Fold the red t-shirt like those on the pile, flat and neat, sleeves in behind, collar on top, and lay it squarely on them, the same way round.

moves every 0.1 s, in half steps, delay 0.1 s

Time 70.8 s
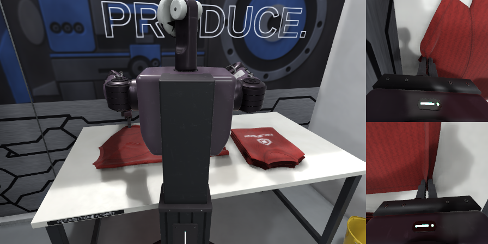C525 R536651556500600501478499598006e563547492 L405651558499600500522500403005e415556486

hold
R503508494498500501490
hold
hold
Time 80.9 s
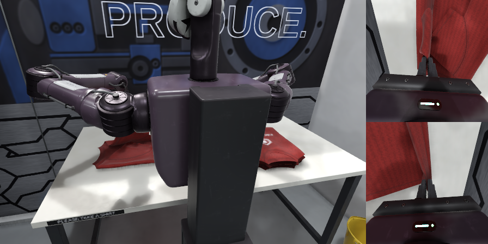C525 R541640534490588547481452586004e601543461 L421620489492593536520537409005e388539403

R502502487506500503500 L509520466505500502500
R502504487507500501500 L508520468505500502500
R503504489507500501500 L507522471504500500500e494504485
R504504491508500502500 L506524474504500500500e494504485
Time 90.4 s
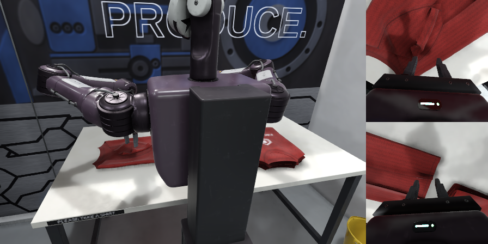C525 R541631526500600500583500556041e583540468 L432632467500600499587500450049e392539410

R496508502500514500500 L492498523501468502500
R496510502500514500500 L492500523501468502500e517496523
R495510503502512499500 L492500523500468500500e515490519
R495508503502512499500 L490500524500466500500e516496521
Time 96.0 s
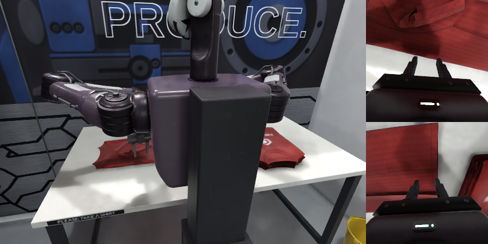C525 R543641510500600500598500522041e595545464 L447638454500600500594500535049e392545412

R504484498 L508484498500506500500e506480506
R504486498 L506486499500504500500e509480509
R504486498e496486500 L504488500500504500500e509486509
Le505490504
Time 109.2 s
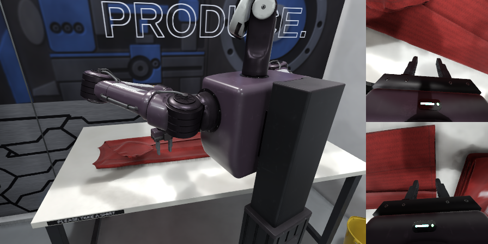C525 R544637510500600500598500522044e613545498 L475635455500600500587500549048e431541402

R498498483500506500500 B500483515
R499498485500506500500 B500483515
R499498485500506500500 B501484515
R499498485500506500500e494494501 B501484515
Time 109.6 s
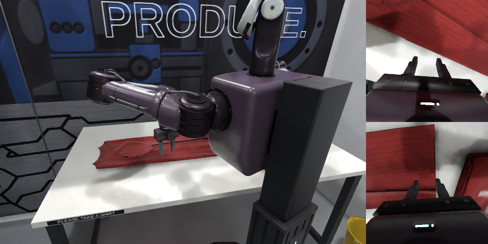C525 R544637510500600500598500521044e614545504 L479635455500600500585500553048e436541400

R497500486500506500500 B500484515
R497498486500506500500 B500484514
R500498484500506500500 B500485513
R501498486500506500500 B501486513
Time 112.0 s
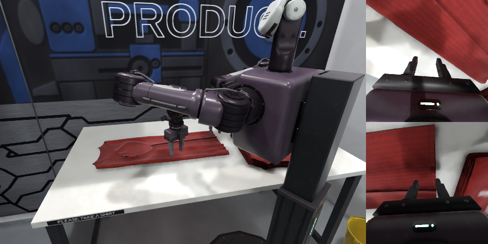C525 R544637510500600500598500521044e611546529 L490635456500600500574500567048e458541394

hold
hold
hold
R501500502 L514498504500502500500
R499502507e492490498 L526498511500506500500
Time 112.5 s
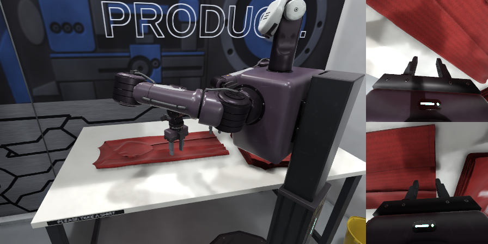C525 R544637510500600500598500522044e611546529 L490635456500600500574500567048e458541394

R499502510e492484498 L534500516500508500500
R497500511e493490499 L537500518500510500500
R499502512e493492499 L543498520500510500500
R498504513e492488498 L545500521500510500500
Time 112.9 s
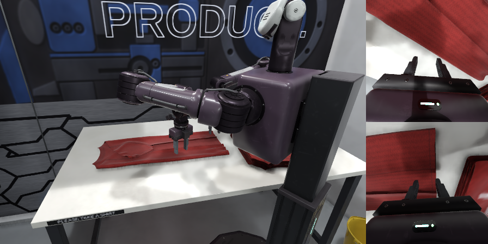C525 R543637512500600500598500521044e610544529 L496635459500600500578500563048e460541401

R497504515 L548502522500512500500
R497502515 L551500523500512500497
R497502515 L553500526502512499500
R497504515 L555502525502514499500
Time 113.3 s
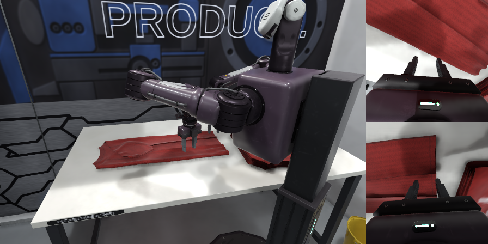C525 R542638516500600500598500522044e610542529 L507636464500600499583501556048e464541411

R495504516 L556504524500514500500e531502554
R495504516 L556504524500514500500e532498551
R498504517 L556502524500514500500
R498506517 L554502523500514500500
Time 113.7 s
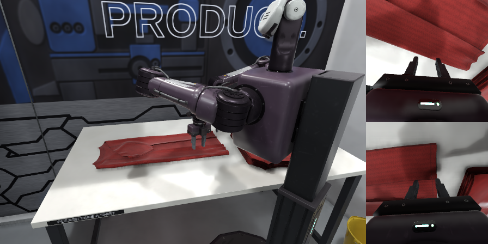C525 R541639520500600500598500521044e609542529 L519636471500600500589500547045e470542422

R495504516 L555504522502514499500
R494504515 L554504523502512499500
R497504515 L550506521500512500500
R497502515 L551508518500512500500
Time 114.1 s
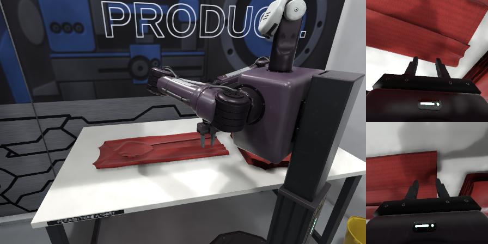C525 R540641524500600500598500522044e608543529 L531637476500600500593500537045e478543432

R496502514 L548508517502512499500e538504532
R495502512 L544510517502512499500e536504528
R497502511 L538512516500510500500e535506527
R496502509 L536512512500510500500
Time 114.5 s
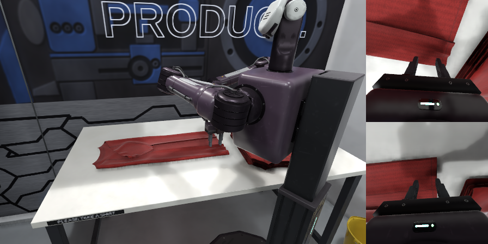C525 R540642528500600500598500521044e608544529 L541640481500600500596500528045e487544439

R498502508 L533512510502508499500
R498502505 L527510508502506499500
R499500503 L516504505
L504500500500502500500
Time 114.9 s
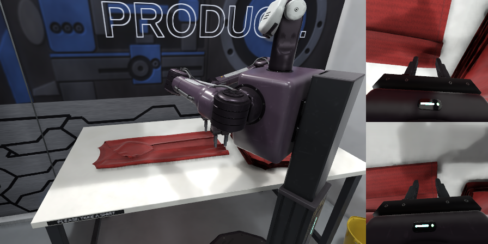C525 R539643530500600500598500521044e607544529 L549643484500600500597500523045e493546444

hold
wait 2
L501498497
R500498496 L500498496
hold
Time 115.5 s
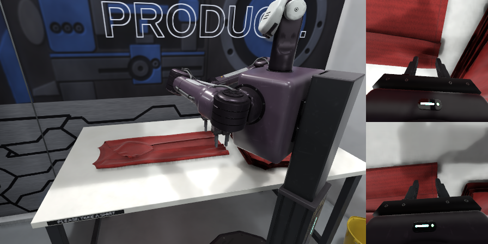C525 R539643530500600500598500522044e607544529 L549643484500600500598500522045e494546444

R498498496
hold
hold
hold
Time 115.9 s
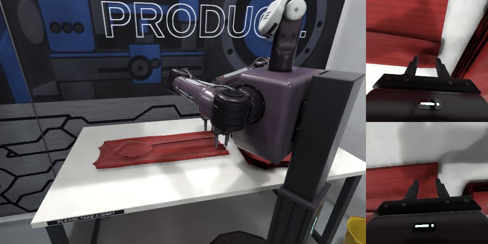C525 R539643530500600500598500522044e606544528 L549643484500600500598500522045e494546444

R501502497 L499502498
R501506497 L499506498
R501508497 L500510496
R501510497 L500510496
R501512497 L499512498
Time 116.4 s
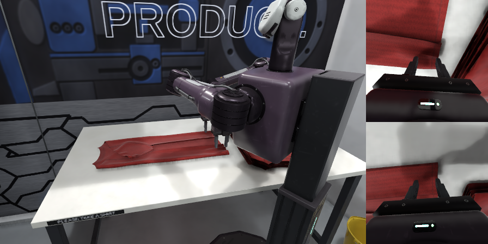C525 R539644530500600500598500522044e606545529 L549644484500600500598500522045e494547444

R501512497 L499512498501500502500
R501510497503500501500 L500512496
R501510497 L500512496
R501510497 L501510497500500500497
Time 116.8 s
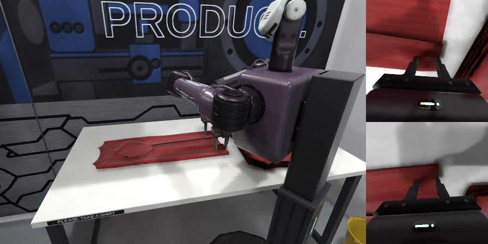C525 R539647530500600500598500522044e606546529 L549647484500600500598500522045e494549445

R501508497 L501508497502500499496
L499504498502500499509
hold
hold
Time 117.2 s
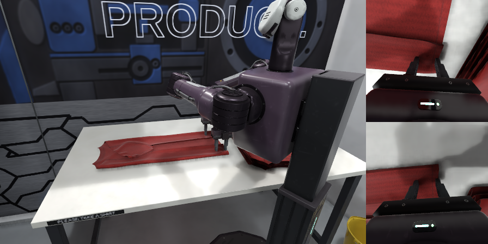C525 R539649530500600501598500522044e606547529 L549649484500600500598500522041e494550445

hold
hold
hold
R499500498
R499504498 L501502497
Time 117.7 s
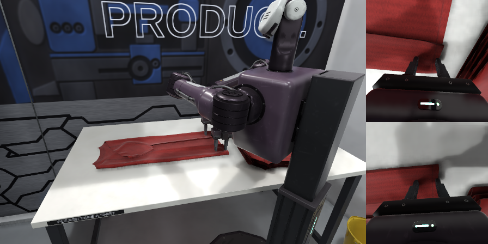C525 R539649530500600501598500522044e606547529 L549649484500600500598500522044e494550445

R501506497 L501504497
R501508497 L501504497
R501508497
R501508497 L499502498
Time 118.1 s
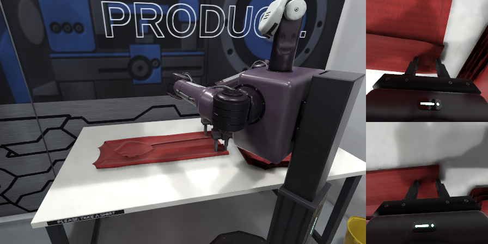C525 R539650530500600501598500522044e605548529 L549650484500600501598500522044e494550445

R501510497 L499504498
R501508497
hold
L499504498
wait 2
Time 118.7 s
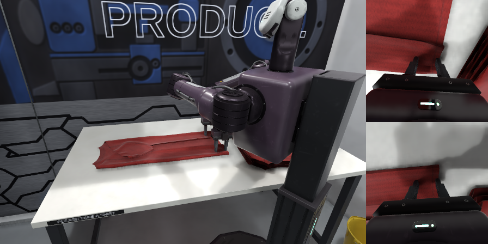C525 R539650530500600501598500521044e605548529 L549650484500600501598500522044e494551445

hold
R501506497
R500506496500500500496 L498504496498500501496
R498508496
R495506496498498501492 L495502496500500500492
R495506496 L493504495
R495508496500500500496 L492504498501500502495
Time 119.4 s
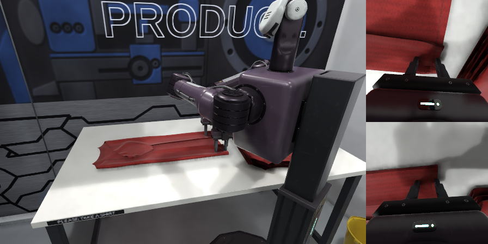C525 R539650530500600501598500522036e605548529 L549650484500600500598500522037e494551444

R495506496 L494502497
R495506496500500500495 L493504495498500501496
R495508496 L491504496
R495508496500500500496 L491504496498500501495
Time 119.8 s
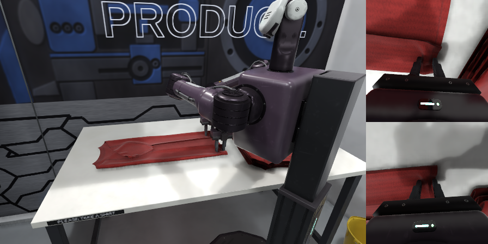C525 R538650530500600501598500522029e603548528 L548650484500600501598500522029e493551444

R494506494
R494508494498500501495 L493502495501500502496
R495508496 L491502496
R495508496500500500495 L491504496500498500495
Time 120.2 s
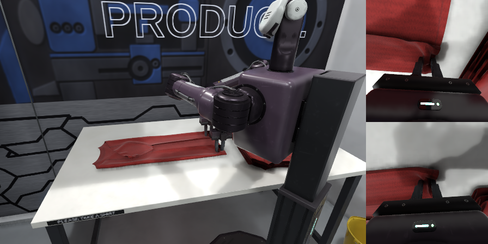C525 R537650530500600501598500522021e603548528 L547650483500600501598500521021e492551444

R494508494
R495508496500500500495 L494504497498500501495
R495508496 L494504497
R495508496500500500493 L493504495500500500494
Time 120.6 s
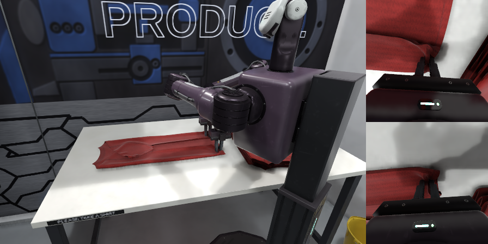C525 R536650530500600501598500522013e602548528 L546650483500600500598500522013e492551443

R493508495500500500493 L490502494500500500494
hold
L496504497
R500506496
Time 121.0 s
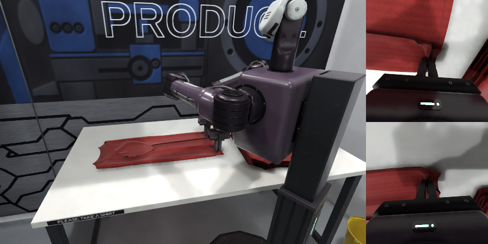C525 R535650529500600501598499522006e600548528 L544650483500600501598499522005e491550442

R500506496498500501490
R498508496 L498502496
R501508497500500500500
hold
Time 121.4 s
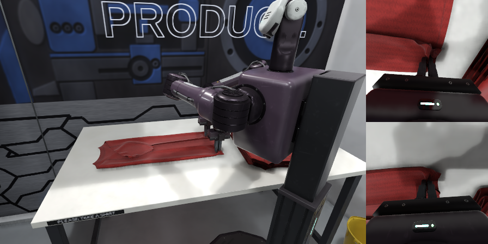C525 R534650529500600500598500522004e601548528 L545650483500600500598500522005e491550442

hold
R498502496 L496496497
R497496495 L495490496
R495488496 L494486497
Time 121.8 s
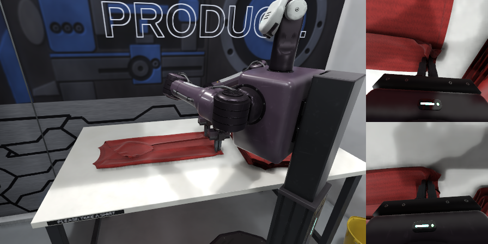C525 R534650529500600500598500522004e601548528 L544650483500600500598500522005e490550442

R495480496 L495480496
R495476496 L495476496501500502500
R494476494 L495476496
R493474495 L494476497
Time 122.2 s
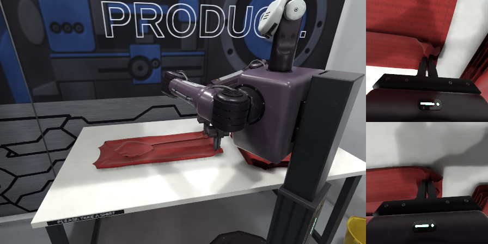C525 R533646529500600500598500522004e601547528 L543645483500600501598500522005e489548441

R494474497 L493476495498500501500
R494476497 L493478495
R495480496 L496480497
R495482496 L496482497
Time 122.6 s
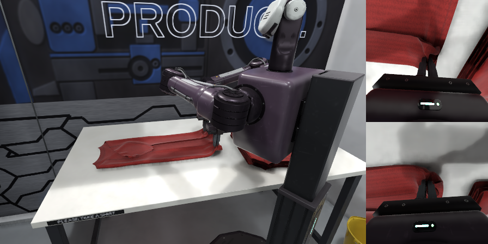C525 R532641529500600500598500522004e600545528 L541641482499600500598501522005e488545440

R496484497 L495486496
L498492496
R498496496
hold
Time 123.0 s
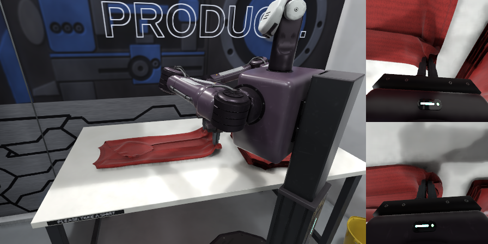C525 R531639528500600500598500522004e600543527 L541638482499600500598501522005e487544440

hold
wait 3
R496490497 L495490496e498486496
R491482496 L490482494501500497500e495472491
R485476494499502498500e477478492 L485476492e490466485
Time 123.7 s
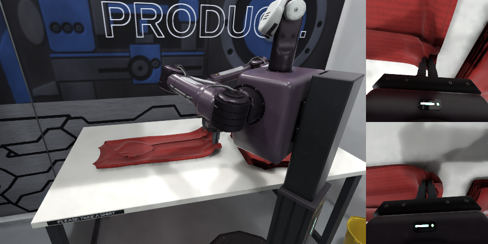C525 R530638528500600500598500522004e600543527 L540637482499600500598501522005e487543439

R483472493501500497500e471468488 L482474492e487474484
R481468494501500497500e473474487 L482470492501500497500e482482483
R481468494501500497500e474480489 L481468494e480484479
R480466493501500497500e472476486 L480468493501500497500e481484478
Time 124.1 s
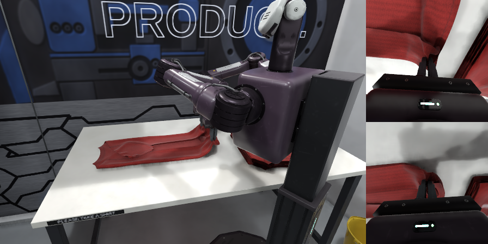C525 R526632528502600500598498521004e596538525 L536631481501600501598498522005e484536436

R480464493501500497500e470468482 L479464491
R478460494501500497500e470472482 L477462492501500497500
R477460492501500497500e469472480 L477462492500498496500
R477460492501500497500e466466475 L477464492
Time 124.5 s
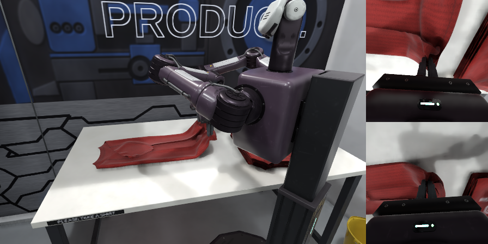C525 R522624527503600500598497522004e590531522 L532623480503600501598496522005e480532430

R477462494501500497500e466472475 L479464491501500497500e487472473
R478462494501500497500e466476475 L479462491e491462471
R480462493503500496500e467472472 L477464492501500497500e491470471
R481464494e470478473 L480466493e487480473
